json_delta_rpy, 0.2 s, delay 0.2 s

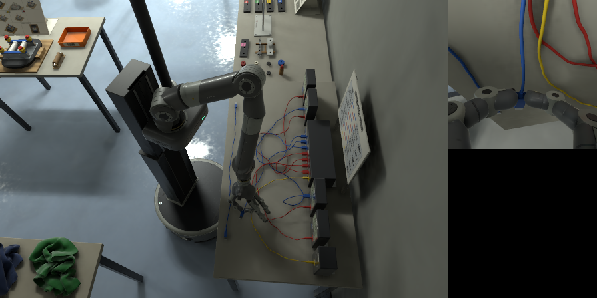R 474 -143 50, 17 -42 -89, 98 14 13, 7, tips 0 -18 158, 30 113 166, 0 13 161, -30 116 164. Base. Camera 731 -588 1507, -30 42 -86, 89 45 -8

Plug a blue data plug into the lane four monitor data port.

{"arm": {"position": {"x": 0.3, "y": -0.5, "z": 0.8}, "grip": 0.00, "thumb": {"thumb_x": 0.0, "thumb_y": 1.1, "thumb_z": -0.9}, "index": {"index_x": 0.0, "index_y": -5.0, "index_z": 2.1}, "middle": {"middle_x": 0.0, "middle_y": -1.0, "middle_z": -1.0}, "ring": {"ring_x": 0.0, "ring_y": -2.5, "ring_z": 1.2}}}
